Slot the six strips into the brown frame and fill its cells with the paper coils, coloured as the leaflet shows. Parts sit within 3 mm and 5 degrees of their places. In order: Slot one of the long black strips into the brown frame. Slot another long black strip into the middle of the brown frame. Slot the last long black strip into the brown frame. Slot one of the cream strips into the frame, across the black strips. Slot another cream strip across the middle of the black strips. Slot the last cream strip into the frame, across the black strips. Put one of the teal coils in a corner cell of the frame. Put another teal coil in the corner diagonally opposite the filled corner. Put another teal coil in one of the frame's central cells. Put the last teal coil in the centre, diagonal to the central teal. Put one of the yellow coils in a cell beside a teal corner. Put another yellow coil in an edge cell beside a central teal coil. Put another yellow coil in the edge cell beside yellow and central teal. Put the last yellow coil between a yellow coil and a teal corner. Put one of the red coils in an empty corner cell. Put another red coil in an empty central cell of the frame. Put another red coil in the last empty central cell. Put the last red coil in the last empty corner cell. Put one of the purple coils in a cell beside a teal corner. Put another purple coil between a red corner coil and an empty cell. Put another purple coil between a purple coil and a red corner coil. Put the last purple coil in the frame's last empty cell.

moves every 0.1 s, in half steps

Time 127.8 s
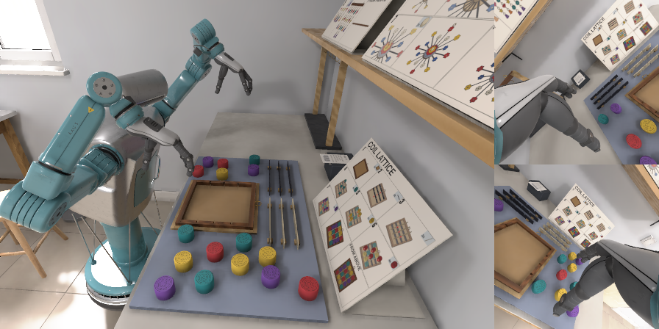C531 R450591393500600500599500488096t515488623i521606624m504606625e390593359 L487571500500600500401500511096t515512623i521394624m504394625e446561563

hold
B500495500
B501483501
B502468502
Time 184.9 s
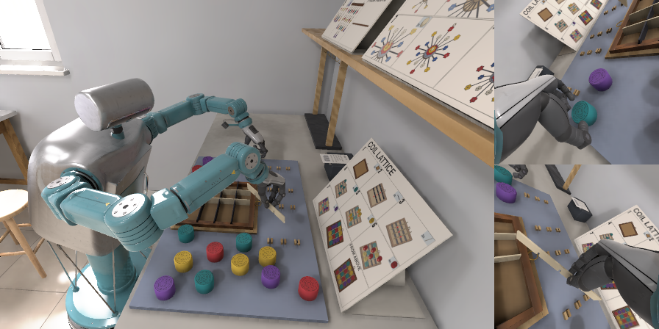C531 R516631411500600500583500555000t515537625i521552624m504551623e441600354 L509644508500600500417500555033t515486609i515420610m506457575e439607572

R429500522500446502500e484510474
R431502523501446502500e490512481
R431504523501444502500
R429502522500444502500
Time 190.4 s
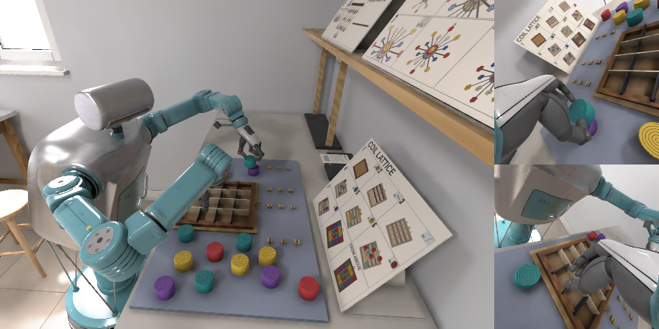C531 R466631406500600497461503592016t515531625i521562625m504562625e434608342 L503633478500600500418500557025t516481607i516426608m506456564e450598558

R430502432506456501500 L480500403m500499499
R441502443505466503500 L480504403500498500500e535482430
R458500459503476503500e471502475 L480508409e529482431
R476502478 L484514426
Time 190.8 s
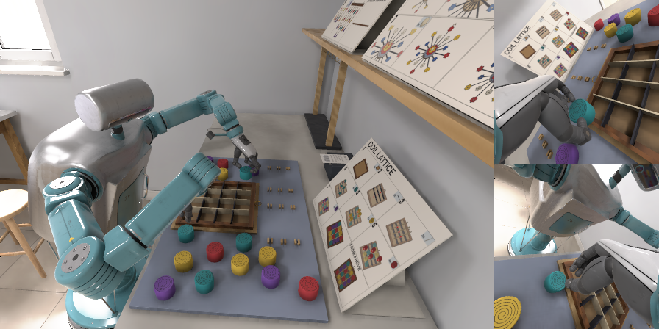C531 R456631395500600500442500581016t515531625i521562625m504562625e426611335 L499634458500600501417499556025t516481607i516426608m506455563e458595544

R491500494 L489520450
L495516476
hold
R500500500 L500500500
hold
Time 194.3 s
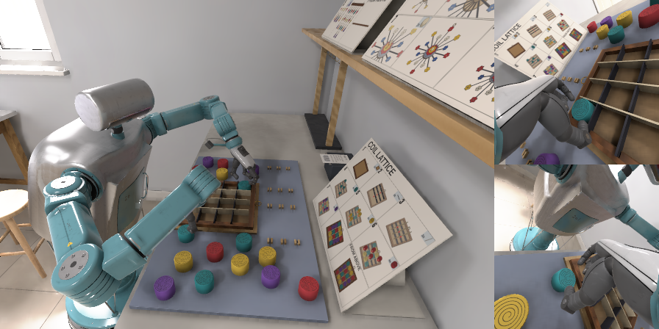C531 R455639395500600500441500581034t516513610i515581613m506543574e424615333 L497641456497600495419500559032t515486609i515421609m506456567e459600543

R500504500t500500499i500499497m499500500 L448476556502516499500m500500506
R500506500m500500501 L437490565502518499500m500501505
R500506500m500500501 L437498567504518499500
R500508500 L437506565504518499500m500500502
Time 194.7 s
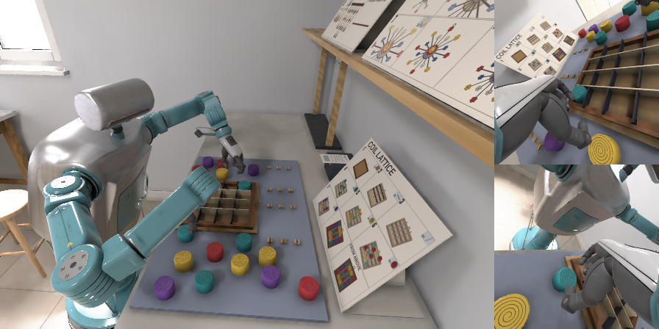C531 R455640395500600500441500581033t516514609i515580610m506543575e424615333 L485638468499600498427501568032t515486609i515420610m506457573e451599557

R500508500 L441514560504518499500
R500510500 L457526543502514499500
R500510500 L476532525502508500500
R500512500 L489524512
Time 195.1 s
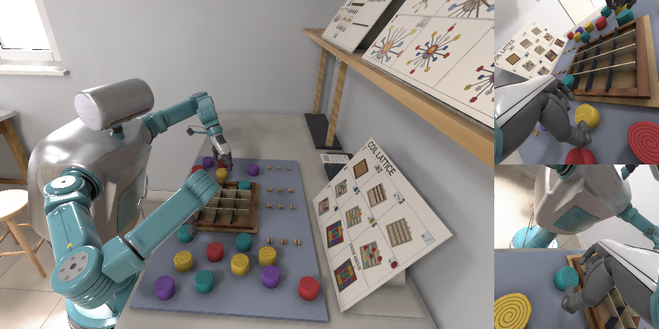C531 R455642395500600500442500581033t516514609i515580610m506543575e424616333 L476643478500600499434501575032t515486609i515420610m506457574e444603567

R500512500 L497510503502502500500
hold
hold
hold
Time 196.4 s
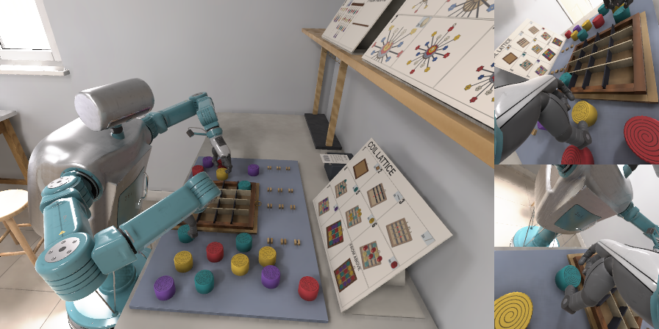C531 R455644395500600500442500581033t516514609i515580610m506543575e421606332 L475644478500600500434500575032t515486609i515420610m506456574e443604567

hold
hold
R500510500
R500518500e500502500
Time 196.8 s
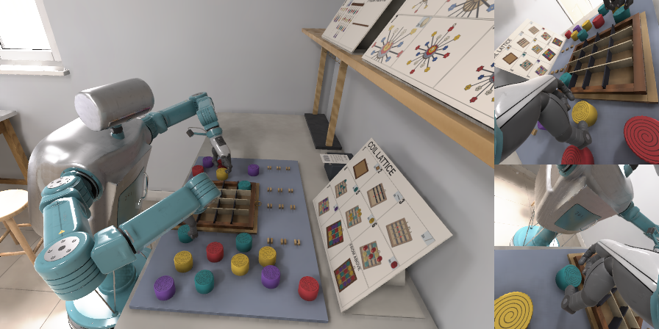C531 R455645395500600500441500581033t516514609i515580610m506543575e421606332 L475644478500600500434500575032t515486609i515420610m506456574e443604567

R500518500e498496500
R500512500e500500500
hold
hold
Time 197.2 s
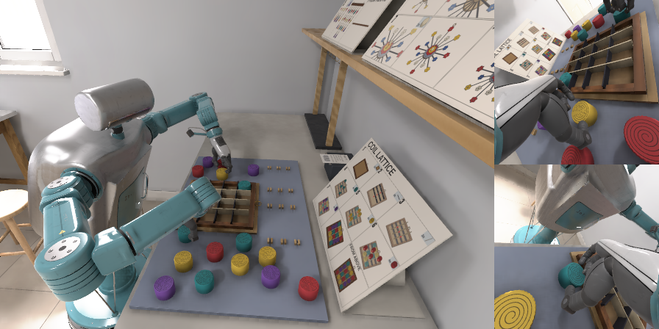C531 R455647395500600500441500581033t516514609i515580610m506543575e421606331 L476644478500600500434500575032t515486609i515420610m506456574e443604568

hold
R498498501500498498500t500503498i500497497
Rt501506498i501492498
Ri502490498
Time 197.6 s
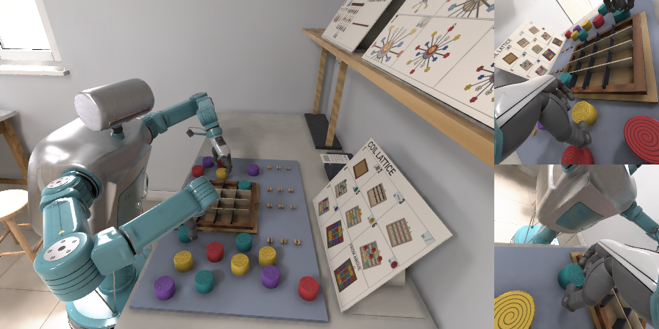C531 R455647395501600500441500581026t516518607i516575608m506543575e420606331 L475644478500600500434500575032t515486609i515420610m506456574e443604568

Rt501505499i501496499
Rt500500499
Rt500503499i500497499m500500498
Rt499504499i500495498m500500497
R500496502t500505499m500500497
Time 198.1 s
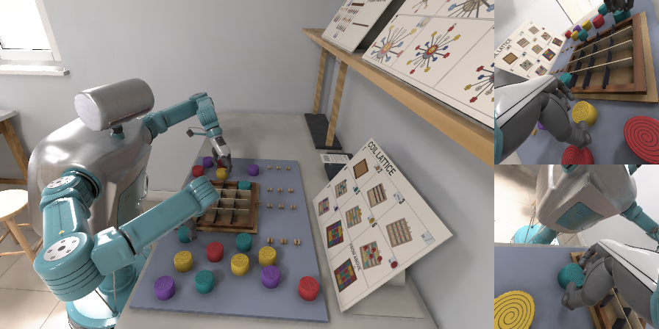C531 R455647395501600500441500581025t517519607i516574608m506544573e420606331 L475644478500600500434500575032t515486609i515420610m506456574e443604568

R499474504t500506499i501493498m500500497
R500448510m500500497
R499434529m500500497
R500438551m500500497
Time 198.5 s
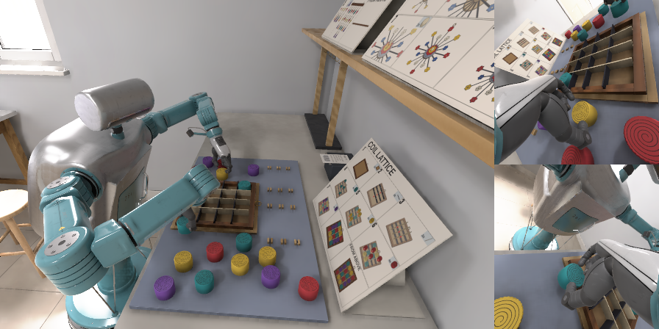C531 R455638398501600500441500581025t516519607i516573608m506544569e422602333 L475644478500600500434500575032t515486609i515420610m506456574e443604568

R502462572e538468538
R502490581m500500497e540474540
R501512568
R501522548m500500497
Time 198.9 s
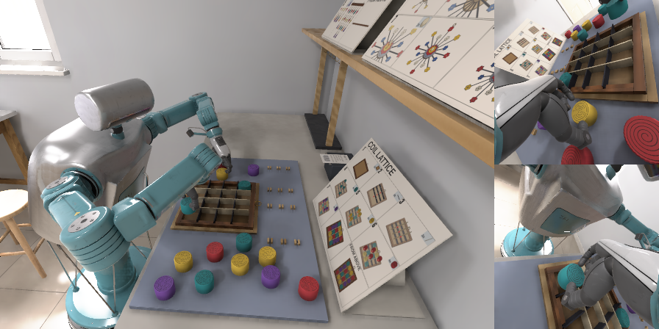C531 R455634413500600500441500580025t516519607i516573608m506544566e430598341 L475644478500600500434500575032t515486609i515420610m506456574e444604567

R501516523
hold
Rm500501499
hold
R500502500500502500500
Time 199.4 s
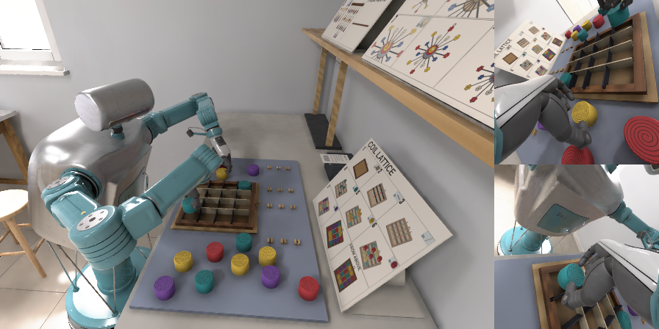C531 R455636416500600500441500581025t516519607i516573608m506544563e432598342 L475644478500600500434500575032t515486609i515420610m506456574e444604568

R500508500
R500518500
R500528500
R500532500
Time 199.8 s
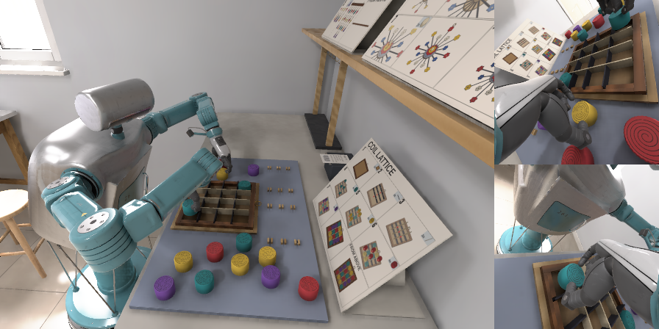C531 R455640416500600500441500581025t516519607i516573608m506545563e432600342 L475644478500600500434500575032t515486609i515420610m506456574e444604568

R500532500
R500530500
R500520500
hold
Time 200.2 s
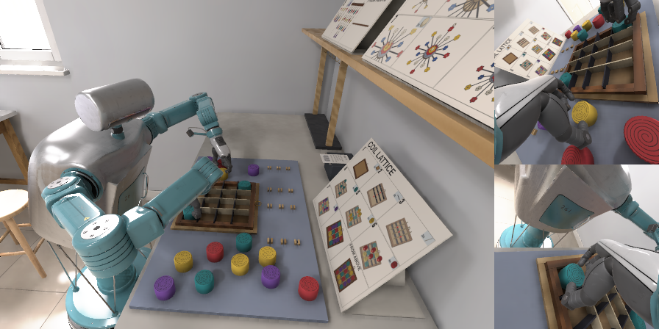C531 R455646416500600500441500581025t516519607i516573608m506545563e432603341 L476644478500600500434500575032t515486609i515420610m506456574e444604568

hold
R500500500500498500500t500504499i501495499
Rt500501500i500498500
R500500500500498500500t500499500i500501500
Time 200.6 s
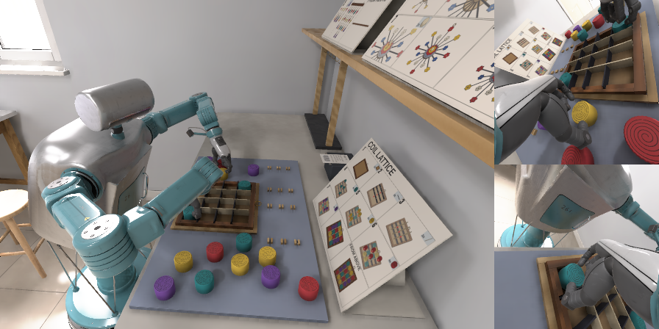C531 R455646416501600500441500581025t516519607i517573608m506545563e432603341 L475644478500600500434500575032t515486609i515420610m506456574e444604568

hold
Rt499498501i500503500
R502496499t500497501i500503500
R514474491500504500500t499496502i499505502m500499504e498486501
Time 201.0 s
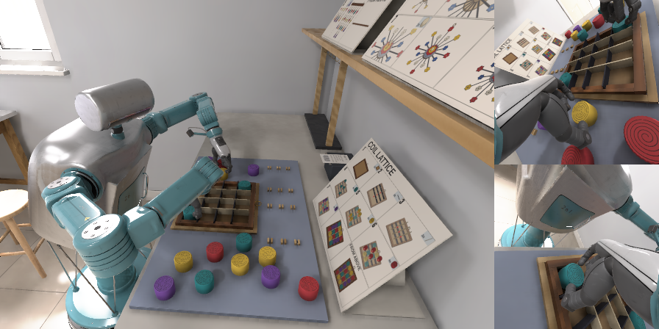C531 R456645416500600500441500580030t516516608i516577608m506545563e432603341 L475644478500600500434500575032t515486609i515420610m506456574e444604568

R529454480500508500500m500500506e496480501
R552462463500512500500m500500506e498486501
R576482448500516500500m500500506e501496502
R588494440500520500500m500499505e505500505
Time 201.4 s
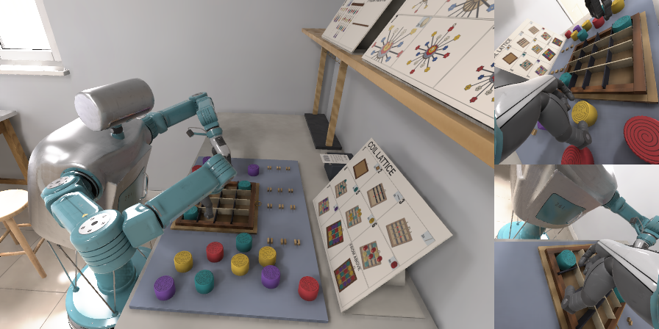C531 R468638407500600501449500586033t515514609i515580610m506544572e432600342 L476644478500600500434500575032t515486609i515420610m506456574e443604568

R588498440500520500500e510502511
R586500440498520500500m500500502e518502519
R588502440498520500500e525500526
R590506441498520500500 L500500500
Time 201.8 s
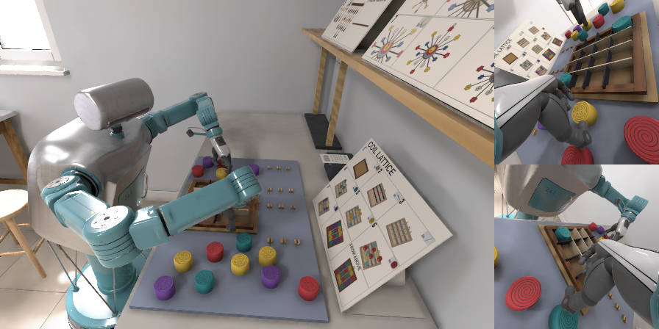C531 R487638395500600501462499593033t515514609i515580610m506544574e435601345 L475644478500600500434500575032t515486609i515420610m506456574e443604567

R585512444498520500500
R563526459498516500500
R539536474499510498500
R517526488499506498500
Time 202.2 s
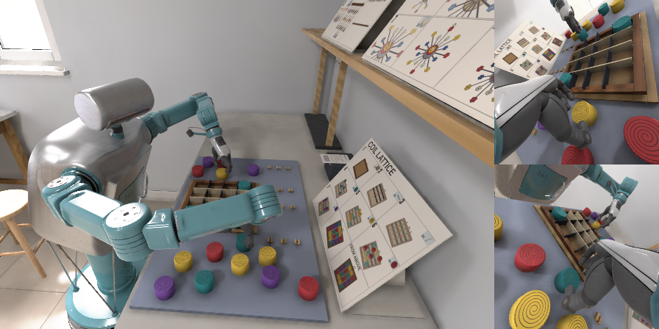C531 R498644387500600501472499596033t515514609i515580610m506544574e441604352 L475644478500600500434500575032t515486609i515420610m506456574e443604567

hold
R500502500
hold
hold
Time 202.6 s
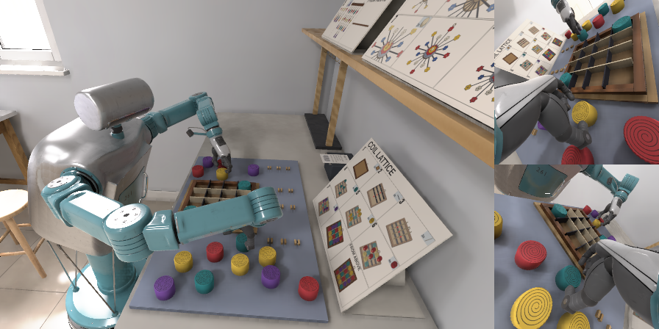C531 R498644387500600500472500596033t515514609i515580610m506544574e441604352 L475644478500600500434500575032t515486609i515420610m506456574e443604568

hold
hold
R501498502
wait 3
R500508498
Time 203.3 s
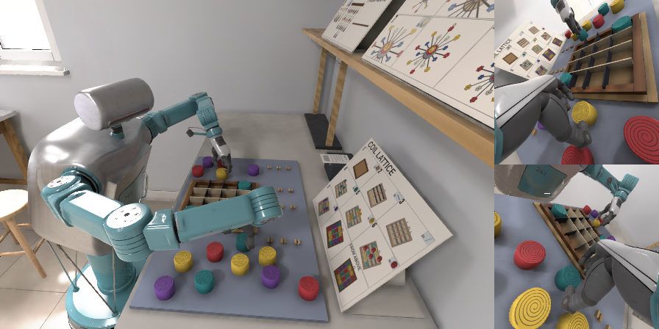C531 R499644387500600500472500596033t515514609i515580610m506544574e441604352 L475644478500600500434500575032t515486609i515420610m506456574e443604568

R499516498
R498518500
R500512500
R500506500
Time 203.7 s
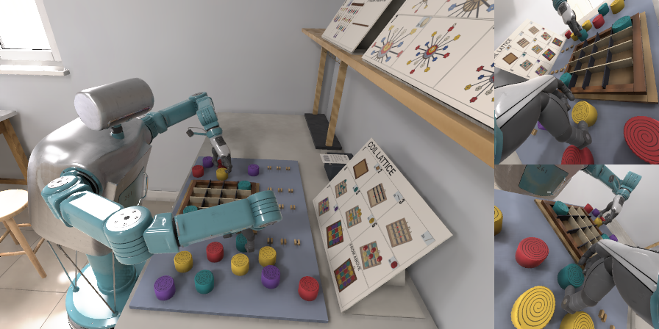C531 R499647387500600500472500596033t515514609i515580610m506544574e441606351 L475644478500600500434500575032t515486609i515420610m506456574e443604568

hold
hold
Rt501502498i501498498
R500500500501502502500t501508497i501492498
Rt501505499i500499500
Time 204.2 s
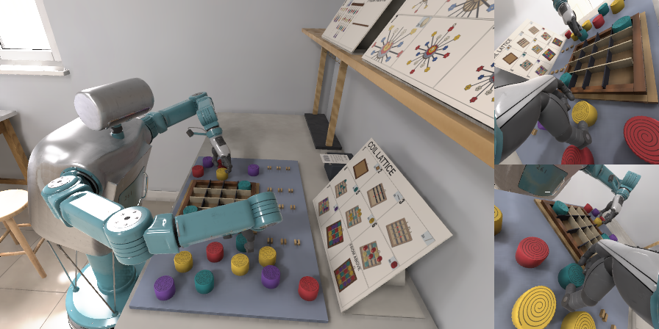C531 R498647387499600501473499596026t516518607i516575608m506544574e441606351 L475644478500600500434500575032t515486609i515420610m506456574e443604568

R500500500500502500500t500503499i500498499m500500499
Rt500504499i501496498m500500497
hold
Rm500500497
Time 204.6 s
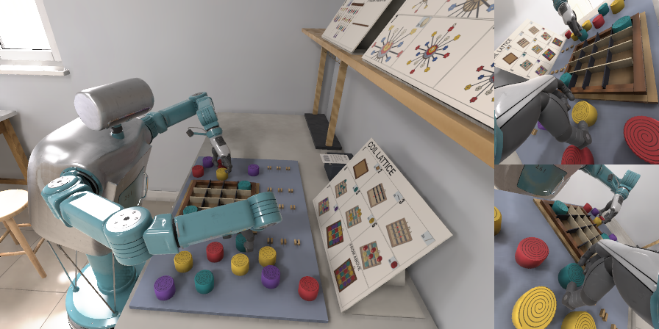C531 R498647387499600500474499596025t516519607i517575607m506544571e441606351 L475644478500600500434500575032t515486609i515420610m506456574e443604568

R500496502t500504499i500496499m500500497
R497474503i500495499m500500497
R495448511t501505499m500500497e501470506
R488436534e500460508
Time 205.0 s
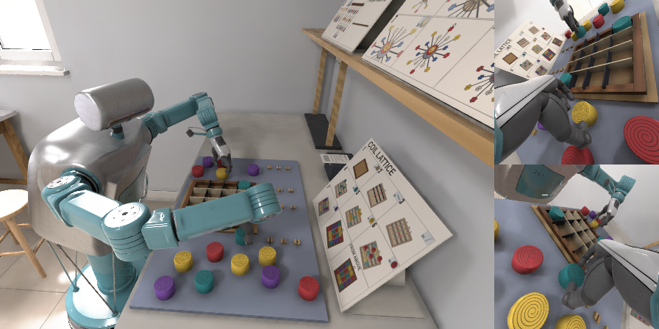C531 R498640389500600500474499597025t516519607i516574608m506544568e440603351 L475644478500600500434500575032t515486609i515420610m506456574e443604567

R480440557t501506498i501494498m500500497
R472460576500498500500
R468482585m500500497
R467496589
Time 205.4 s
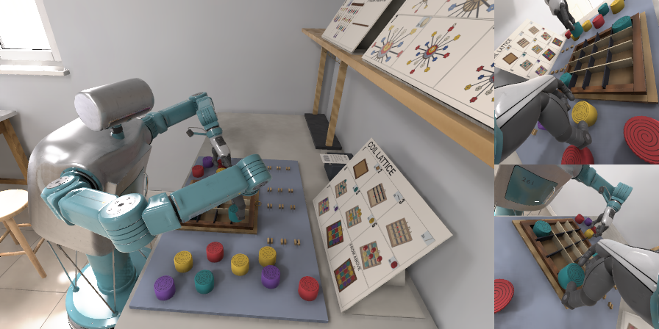C531 R492633405500600500473500596024t517519607i516574607m506544564e440598352 L475644478500600500434500575032t515486609i515420610m506456574e443604568

R467498589e502490509
R467502589m500501499e508488516
R467506587e510492519
R474516568
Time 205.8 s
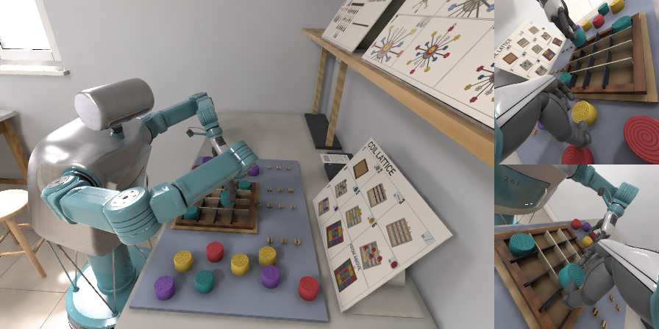C531 R485634423500600500473500596025t517519607i516574607m506545563e442596356 L475644478500600500434500575032t515486609i515420610m506456574e443604568

R483520545
R491514522
R498506508
R500500500
hold
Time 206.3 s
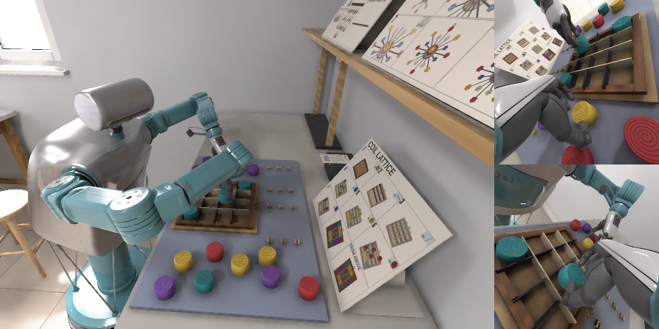C531 R483636428500600500473500596025t517519607i516574607m506545563e443597357 L475644478500600500434500575032t515486609i515420610m506456574e443604567

R500502500
R500510500
R502520499
R502528499
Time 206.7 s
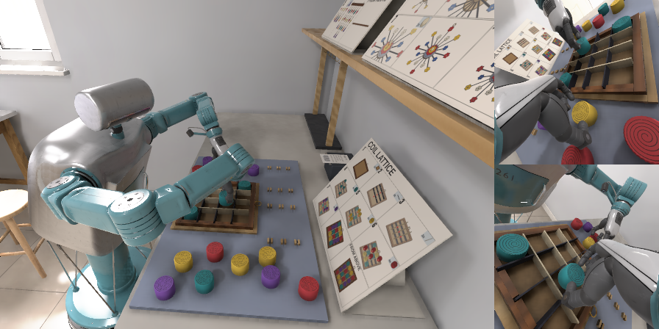C531 R483639427500600500473500596025t517519607i516574607m506545563e443598357 L475644478500600500434500575032t515486609i515420610m506456574e443604568

R500532500
R500534500
R500530500e500506498
R500518500e499500498
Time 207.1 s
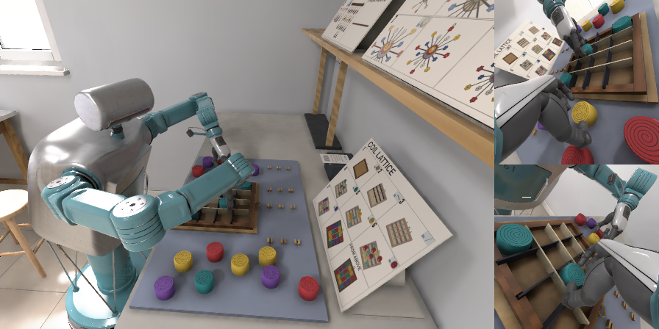C531 R483646428500600500473500596025t517519607i516574607m506545563e443601356 L475644478500600500434500575032t515486609i515420610m506456574e443604568

hold
hold
hold
R500500500500498500500t500503499i500497499
R500500500500496500500t500501500i500499500
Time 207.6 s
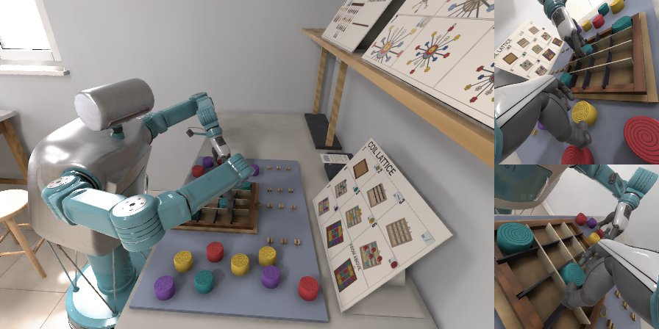C531 R483646427500600500472500596025t517519607i516574607m506545563e443601356 L475644478500600500434500575032t515486609i515420610m506456574e443604568

Rt499499500i500501500
Rt499498501i500502500
Rt499497501i500503500
R500496498t500496502i499504502m500500501
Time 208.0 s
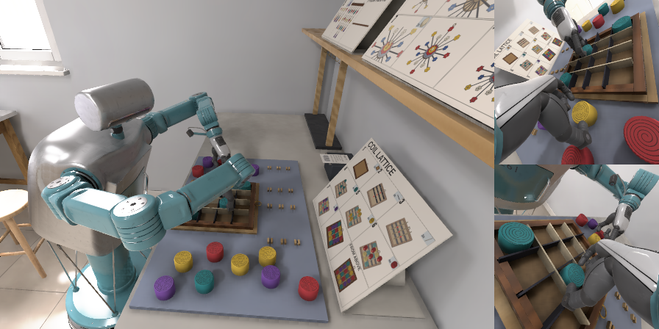C531 R483646427500600500471499596028t516517607i516576608m506545563e443601356 L475644478500600500434500575032t515486609i515420610m506456574e443604568

R497476485m500499505
R496454466500502500500t500498501i499502502m500498507
R492460437m500499507
R490478411500504500500m500500506e461496448
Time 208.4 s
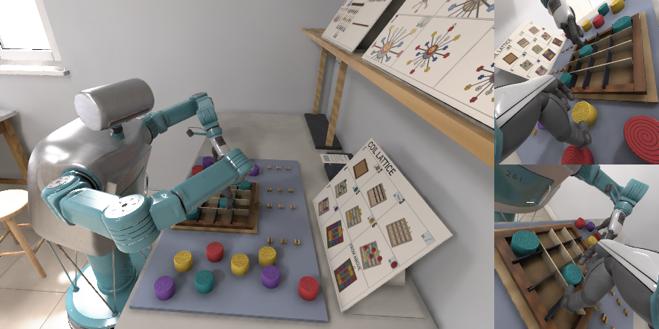C531 R482639420500600500472500596032t516514609i515580610m506543570e440599352 L475644478500600500434500575032t515486609i515420610m506456574e443604568

R489494399500504500500e454502442
R487498396500504500500e450506443
R487500396e454512450
R487500396500504502500m500500501e457510457
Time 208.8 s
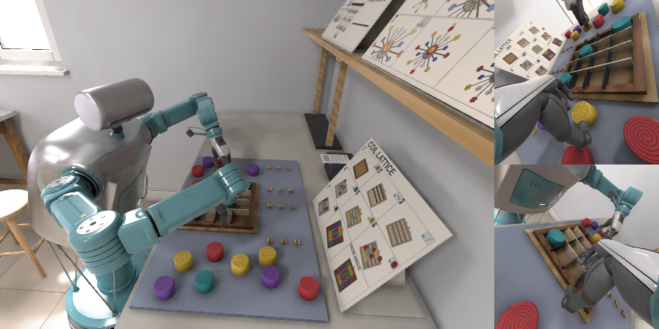C531 R480638399500600501475499597032t516514609i515580610m506543574e430601340 L475644478500600500434500575032t515486609i515420610m506456574e443604568

R487502396498504501500e454508460
R485500396498504500500e457506465
R487500396498504500500e460508470
R487502396e465508475
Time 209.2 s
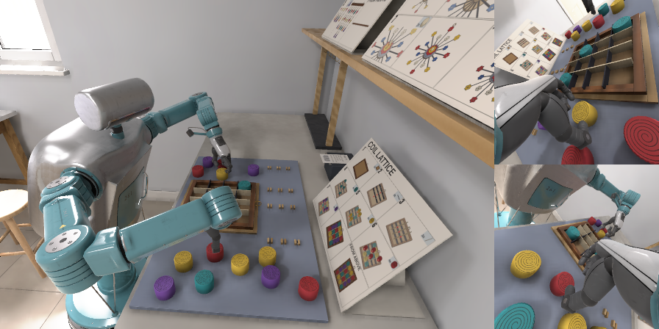C531 R477638377500600501478499597032t516514609i515580610m506543574e421603332 L475644478500600500434500575032t515486609i515420610m506456574e443604568

R487506398500504502500e470510479
R490510403e475508484 Le498494501
R492524428498502500500
R494534457498502500500
